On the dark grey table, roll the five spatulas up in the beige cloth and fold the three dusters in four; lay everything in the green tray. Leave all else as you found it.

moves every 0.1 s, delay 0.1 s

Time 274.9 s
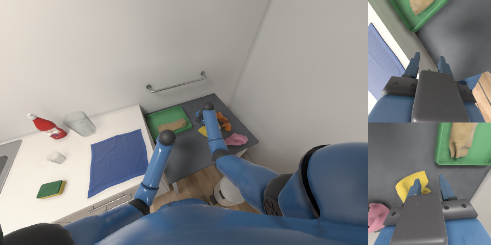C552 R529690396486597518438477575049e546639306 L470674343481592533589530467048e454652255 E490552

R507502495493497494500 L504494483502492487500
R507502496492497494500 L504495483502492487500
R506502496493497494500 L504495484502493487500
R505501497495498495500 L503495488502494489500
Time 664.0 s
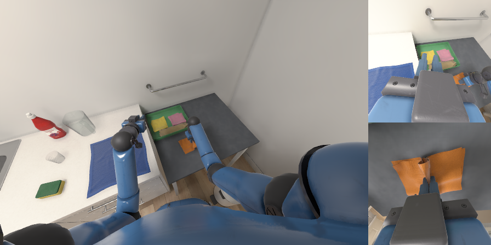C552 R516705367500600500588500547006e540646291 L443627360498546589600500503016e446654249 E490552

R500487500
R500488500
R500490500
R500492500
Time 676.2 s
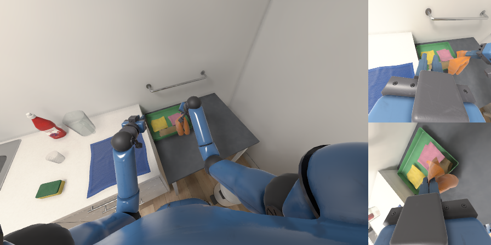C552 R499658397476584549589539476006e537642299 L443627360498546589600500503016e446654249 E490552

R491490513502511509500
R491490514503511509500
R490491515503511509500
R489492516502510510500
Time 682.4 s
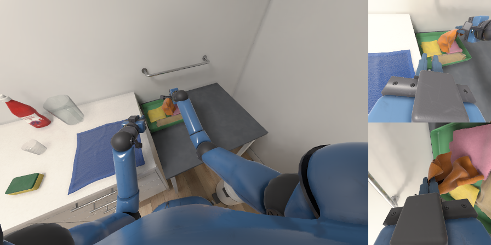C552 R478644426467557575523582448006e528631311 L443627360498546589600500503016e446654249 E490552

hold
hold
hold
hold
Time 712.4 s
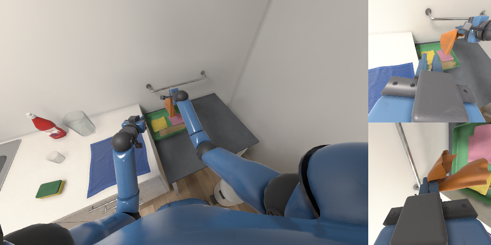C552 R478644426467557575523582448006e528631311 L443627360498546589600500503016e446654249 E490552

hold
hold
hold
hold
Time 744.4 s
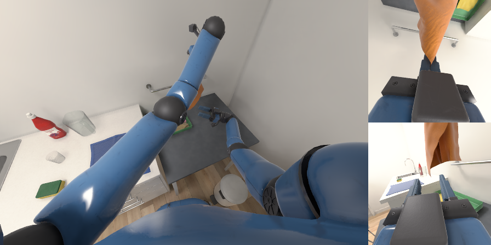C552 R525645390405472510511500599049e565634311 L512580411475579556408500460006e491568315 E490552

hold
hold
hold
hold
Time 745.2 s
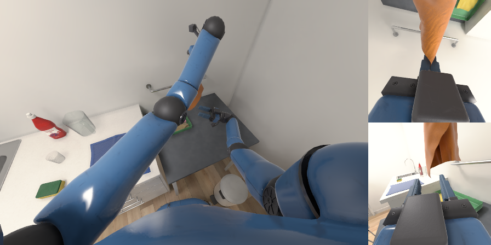C552 R525645390405472510511500599049e565634311 L512580411475579556408500460006e491568315 E490552

hold
hold
R496501500500500501500
R491502501500500502500
R486502501500500504500
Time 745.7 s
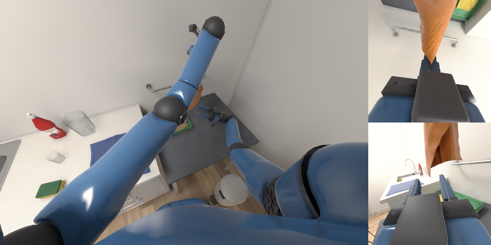C552 R524646390405471511511500599049e564634311 L512580411475579556408500460006e490568315 E490552

R483503502500501505500
R482503502501501505500
R482503502501501505500
R482501503501501505500
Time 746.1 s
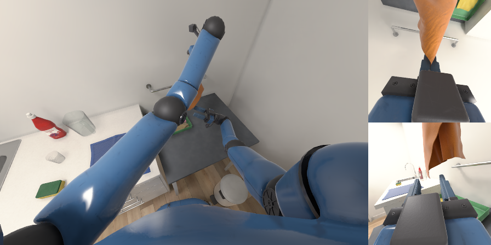C552 R517647391407464511512500599049e561632314 L512580411475579556408500460006e491568315 E490552

R482498502500501505500
R484493502500501504500
R485490501
R488490501500500501500
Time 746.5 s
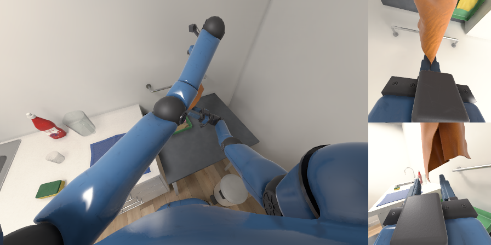C552 R510646392410458512513500599049e557630316 L512581411475579556408500460006e491568315 E490552

R492493500500500502500
R496497501
hold
hold
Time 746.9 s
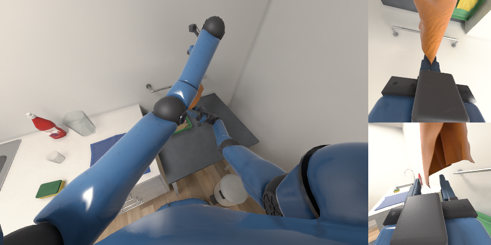C552 R506643393411456512513501599049e555631315 L512580411475579556408500460006e491568315 E490552

R500499499
hold
hold
hold
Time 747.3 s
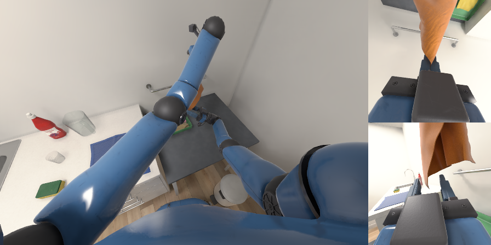C552 R506643393411456512513501599049e555632315 L512580411475579556408500460006e491568315 E490552

hold
R500500500
R500500500500500500495
hold
hold
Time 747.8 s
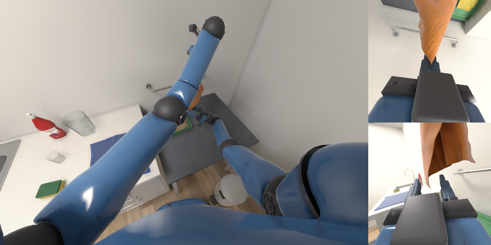C552 R506643393411456512513501599049e555632315 L512580411475579556408500460006e491568315 E490552

hold
R500499499500500500495
hold
R500500500500500500495
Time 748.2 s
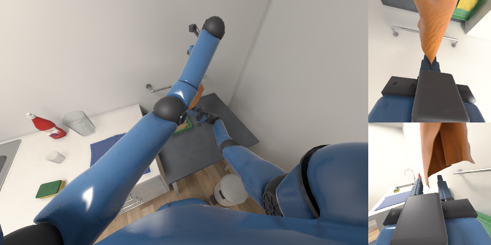C552 R506643393411456512513501599039e555632315 L512580411475579556408500460006e491568315 E490552

hold
R500500500500500500495
hold
R500499499501500500495
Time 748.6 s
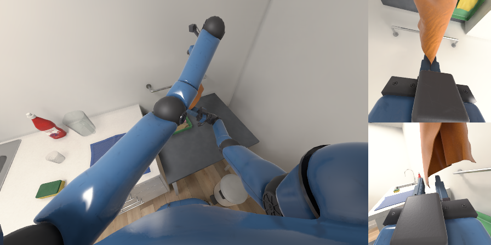C552 R506643393411456512513501599029e555632315 L512580411475579556408500460006e491568315 E490552

hold
R500500500500500500495
R500500500
R500499500500500500495
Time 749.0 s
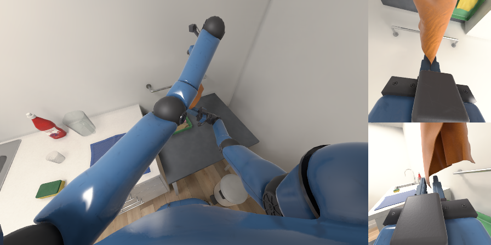C552 R506643393411456512513500599019e555631315 L512580411475579556408500460006e491568315 E490552

hold
R499500500500500500496
hold
R500499499500500500497
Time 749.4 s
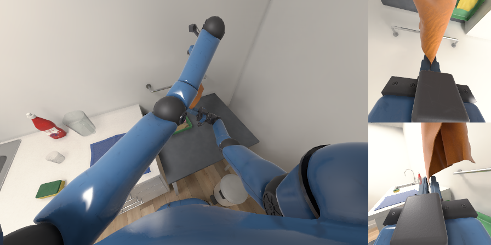C552 R506643393411456512513500599010e555631315 L512580411475579556408500460006e491568315 E490552

hold
R500500499500500500497
R500500500
hold
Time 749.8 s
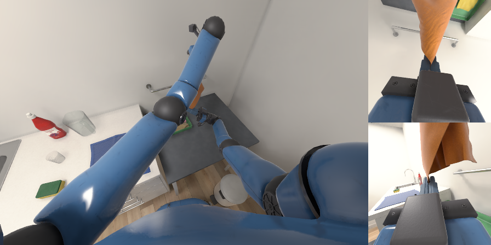C552 R506643393411456512513500599005e555632315 L512580411475579556408500460006e491568315 E490552

hold
hold
R500500499500500500505
hold
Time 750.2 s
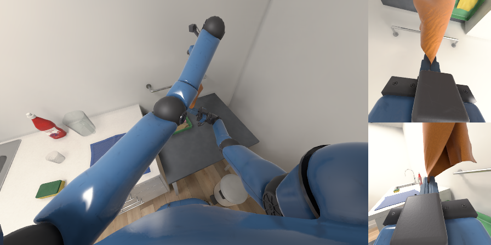C552 R506643393411456512513500599005e555631315 L512580411475579556408500460006e491568315 E490552

hold
hold
hold
hold
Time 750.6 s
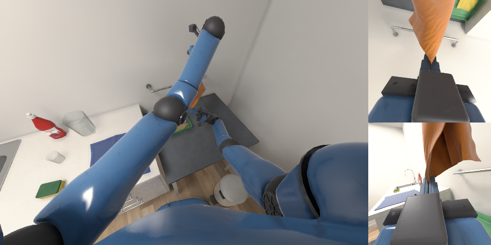C552 R506643393411456512513500599005e555631315 L512580411475579556408500460006e491568315 E490552

hold
hold
hold
hold
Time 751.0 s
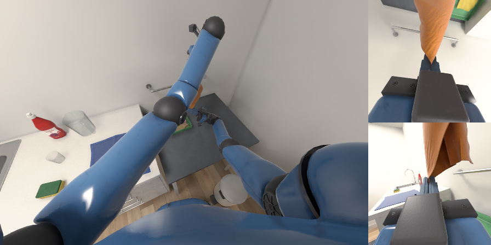C552 R506643393411456512513500599005e555631315 L512580411475579556408500460006e491568315 E490552

hold
hold
hold
hold
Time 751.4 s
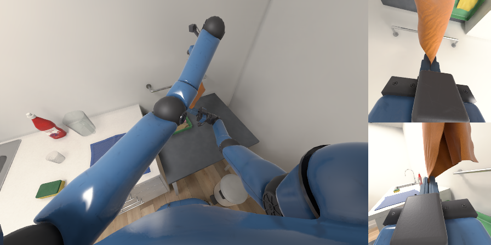C552 R506643393411456512513500599005e555631315 L512580411475579556408500460006e491568315 E490552

hold
hold
hold
hold
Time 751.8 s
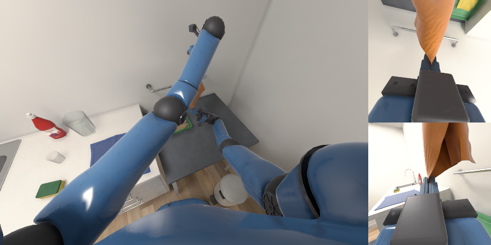C552 R506643393411456512513500599005e555631315 L512580411475579556408500460006e491568315 E490552

hold
hold
hold
hold
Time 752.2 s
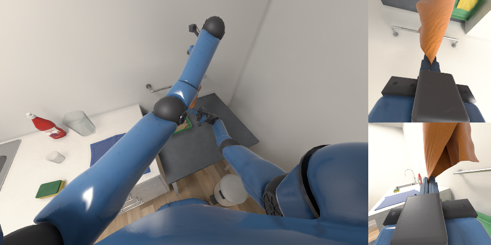C552 R506643393411456512513500599005e555631315 L512580411475579556408500460006e491568315 E490552

hold
hold
hold
hold
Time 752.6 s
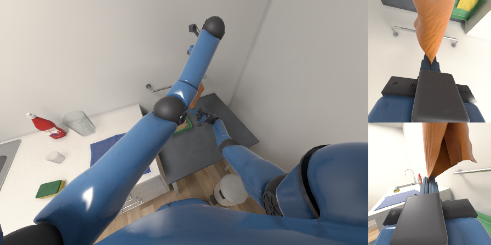C552 R506643393411456512513500599005e555631315 L512580411475579556408500460006e491568315 E490552

hold
hold
hold
hold
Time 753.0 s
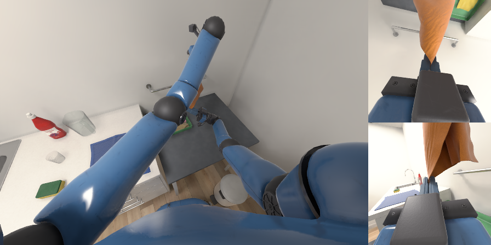C552 R506643393411456512513500599005e555631315 L512580411475579556408500460006e491568315 E490552

hold
hold
hold
hold
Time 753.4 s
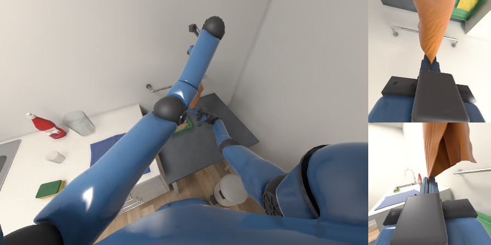C552 R506643393411456512513500599005e555631315 L512580411475579556408500460006e491568315 E490552

hold
hold
hold
hold
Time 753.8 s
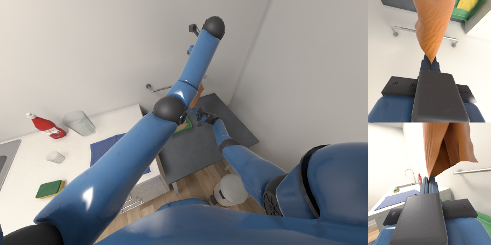C552 R506643393411456512513500599005e555631315 L512580411475579556408500460006e491568315 E490552

hold
hold
hold
hold
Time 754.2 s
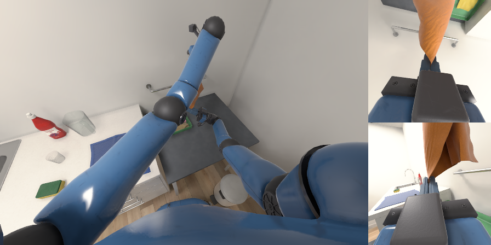C552 R506643393411456512513500599005e555631315 L512580411475579556408500460006e491568315 E490552

hold
hold
hold
hold
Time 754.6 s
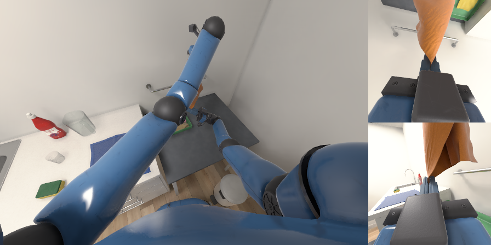C552 R506643393411456512513500599005e555631315 L512580411475579556408500460006e491568315 E490552

hold
hold
hold
hold
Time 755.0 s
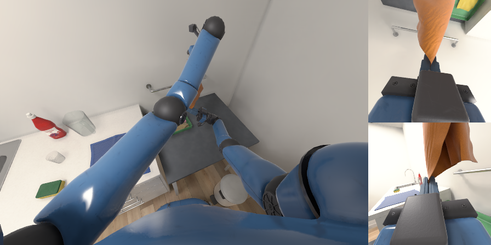C552 R506643393411456512513500599005e555631315 L512580411475579556408500460006e491568315 E490552

hold
hold
hold
hold
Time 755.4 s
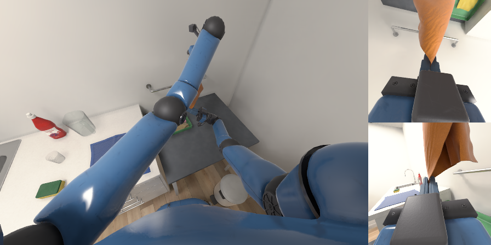C552 R506643393411456512513500599005e555631315 L512580411475579556408500460006e491568315 E490552

hold
hold
hold
hold
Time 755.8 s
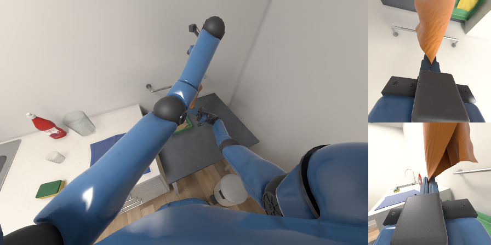C552 R506643393411456512513500599005e555631315 L512580411475579556408500460006e491568315 E490552

hold
hold
hold
hold
